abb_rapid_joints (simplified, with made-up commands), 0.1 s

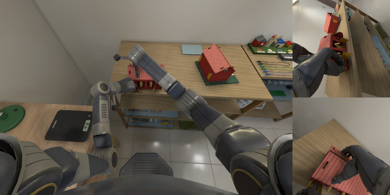R joints -12 57 -42 53 7 -72 47, 647 53 976, 5 0 -100, 100 -1 5, 96, tips 14 -10 123, 21 101 125, 4 102 125, -13 99 122, -28 96 106. L joints -31 15 38 90 35 -69 -96, 542 99 906, 53 0 -85, -25 95 -16, 0, tips 15 -41 124, 23 -52 125, 6 -55 125, -10 -40 60, -21 -39 55. Torso joints 662. Base. Head 0 58. Camera 100 0 1509, 53 0 -85, 0 -100 0
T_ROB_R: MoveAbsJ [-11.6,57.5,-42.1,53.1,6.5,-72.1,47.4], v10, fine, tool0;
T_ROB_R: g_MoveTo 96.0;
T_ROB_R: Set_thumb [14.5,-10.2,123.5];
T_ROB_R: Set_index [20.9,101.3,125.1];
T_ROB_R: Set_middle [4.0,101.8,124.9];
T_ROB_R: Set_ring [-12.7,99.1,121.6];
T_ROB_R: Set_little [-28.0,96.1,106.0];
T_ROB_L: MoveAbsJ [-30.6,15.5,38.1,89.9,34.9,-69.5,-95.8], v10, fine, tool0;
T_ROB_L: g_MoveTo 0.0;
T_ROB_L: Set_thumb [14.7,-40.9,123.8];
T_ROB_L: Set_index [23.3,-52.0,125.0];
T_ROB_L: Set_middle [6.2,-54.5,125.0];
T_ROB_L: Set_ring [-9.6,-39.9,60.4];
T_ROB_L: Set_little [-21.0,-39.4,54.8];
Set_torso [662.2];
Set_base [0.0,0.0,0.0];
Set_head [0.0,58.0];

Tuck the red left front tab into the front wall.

T_ROB_R: MoveAbsJ [-11.6,56.8,-42.3,52.2,6.5,-71.3,47.5], v80, fine, tool0;
T_ROB_R: g_MoveTo 81.2;
T_ROB_R: Set_thumb [15.5,-0.2,126.4];
T_ROB_R: Set_index [21.3,95.6,126.3];
T_ROB_R: Set_middle [4.1,98.9,125.4];
T_ROB_R: Set_ring [-13.2,99.2,121.8];
T_ROB_R: Set_little [-28.1,96.8,106.1];
T_ROB_L: MoveAbsJ [-33.5,12.4,39.0,91.4,36.1,-62.2,-88.2], v150, fine, tool0;
T_ROB_L: g_MoveTo 0.5;
T_ROB_L: Set_thumb [17.2,-59.1,116.3];
T_ROB_L: Set_index [21.3,-43.3,121.2];
T_ROB_L: Set_middle [5.5,-44.8,119.7];
T_ROB_L: Set_ring [-9.6,-40.0,58.3];
T_ROB_L: Set_little [-20.7,-39.4,53.3];
Set_head [0.1,57.9];
